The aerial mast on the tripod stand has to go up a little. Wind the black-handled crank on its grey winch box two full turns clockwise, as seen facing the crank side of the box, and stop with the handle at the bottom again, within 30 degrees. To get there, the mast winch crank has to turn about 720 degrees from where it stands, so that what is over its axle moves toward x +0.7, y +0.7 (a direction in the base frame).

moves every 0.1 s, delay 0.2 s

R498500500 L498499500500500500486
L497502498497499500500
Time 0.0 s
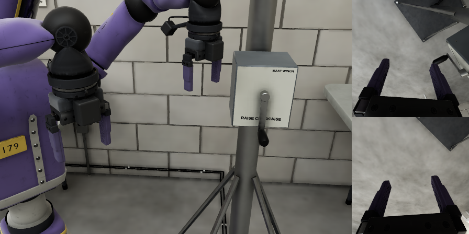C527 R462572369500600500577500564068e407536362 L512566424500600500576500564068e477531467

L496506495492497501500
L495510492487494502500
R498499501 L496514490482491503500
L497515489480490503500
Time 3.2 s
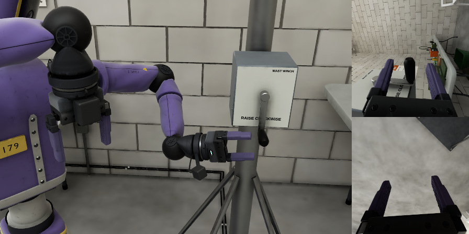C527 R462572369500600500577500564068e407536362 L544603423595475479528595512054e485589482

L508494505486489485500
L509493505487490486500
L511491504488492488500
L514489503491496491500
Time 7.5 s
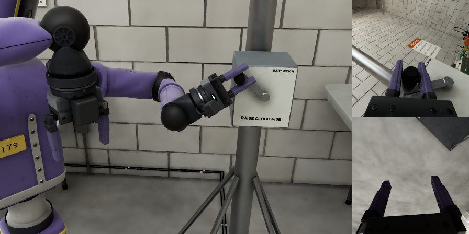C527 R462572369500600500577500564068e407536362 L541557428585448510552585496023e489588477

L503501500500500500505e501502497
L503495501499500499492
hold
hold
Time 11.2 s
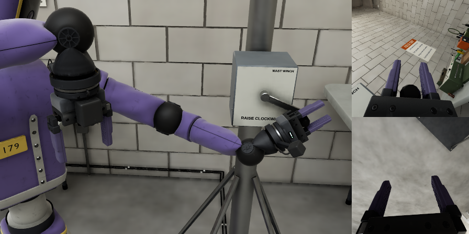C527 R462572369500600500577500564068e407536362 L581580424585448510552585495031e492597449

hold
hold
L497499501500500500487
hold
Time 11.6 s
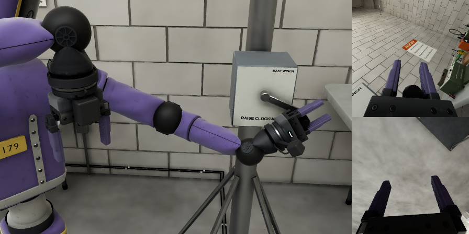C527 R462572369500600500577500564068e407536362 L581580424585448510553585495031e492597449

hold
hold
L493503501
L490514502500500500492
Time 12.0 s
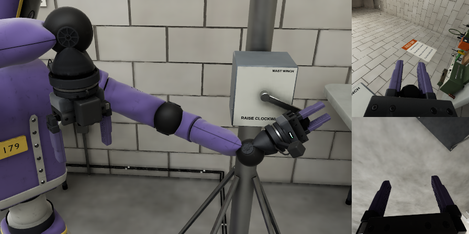C527 R462572369500600500577500564068e406536362 L581581424585448509553585495023e492597449

L481525502
L471531503
L463528503
L457523504
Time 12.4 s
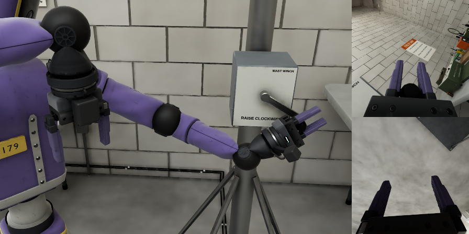C527 R462572369500600500577500564068e406535362 L577587424585449510552585495024e490602453

L454516504e488510524
L451511504e490506523
L451504504
L453499504
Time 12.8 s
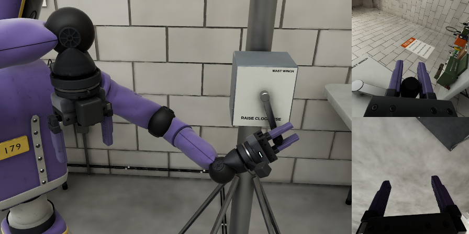C527 R463572369500600500577500564068e406535362 L562595426585449510552585495024e485606466

L455493504500500499504
L457488504500500499492
L460483504
L465477503
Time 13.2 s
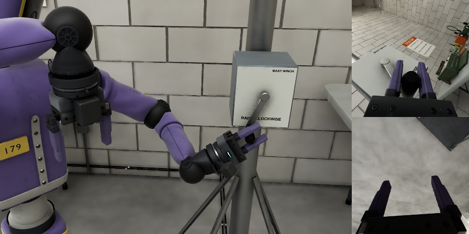C527 R462572369500600500577500564068e406535361 L544594427585449510552585495023e482605475

L470472503
L476468502
L484463501500500498505e507485502
L492460501499500497492e509483500
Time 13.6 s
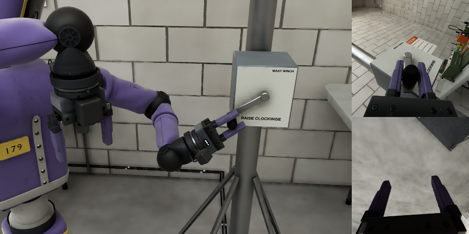C527 R462572369500600500577500564068e405535361 L534585428586450509551586496024e482600479

L501459500
L510461500
L520456499
L527458499
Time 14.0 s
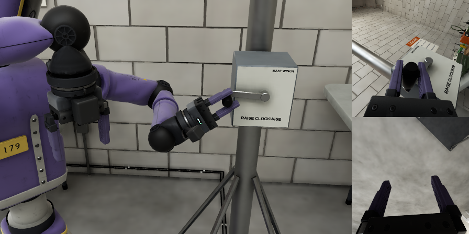C527 R461572369500600500577500564068e406535362 L532571429586449510551586496024e485593479

L525475498500500499505
L523479499500500500492
L517490499
hold
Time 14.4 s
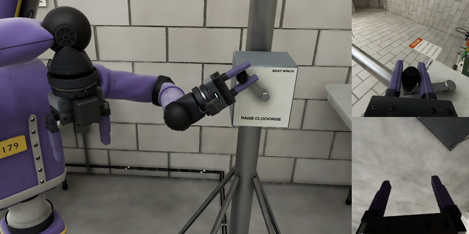C527 R461572369500600500577500564068e407536362 L541557428585448510553585496024e488591476

L505494500
hold
hold
hold
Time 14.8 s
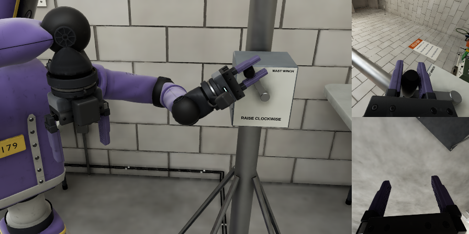C527 R462572369500600500577500564068e407536362 L545555427585448509552585496023e489591475

hold
L499503500500500500510
L499503500500500500508
hold
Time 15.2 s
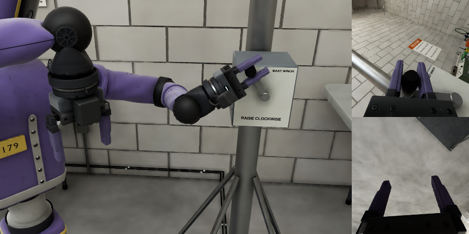C527 R462572369500600500577500564068e407536362 L545555427585448509553585496023e489591475

hold
L502496501
L509490501
L517487499
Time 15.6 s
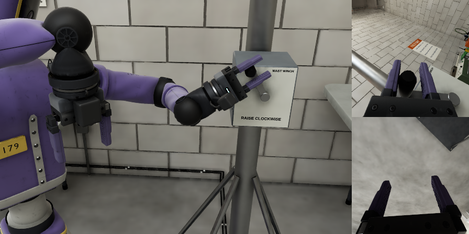C527 R462572369500600500577500564068e407536362 L546555427585448509552585496031e489591475

L523487498
L527490498
L534493498
L538499498500500500500
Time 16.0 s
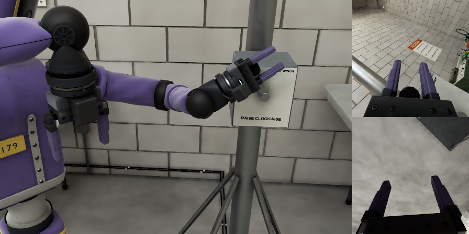C527 R461572369500600500577500564068e407536362 L554550426585448510553585496031e491592469

L537505498
L534510500
L531514501
L529521501
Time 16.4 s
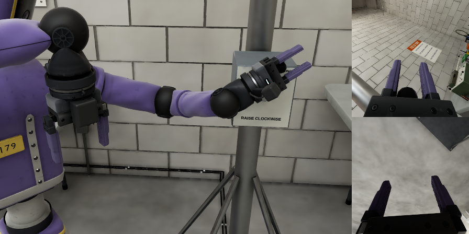C527 R461572368500600500577500564068e408536362 L568551424585448510553585496032e493593460

L526527501
L522532501
L516535501
L508536501
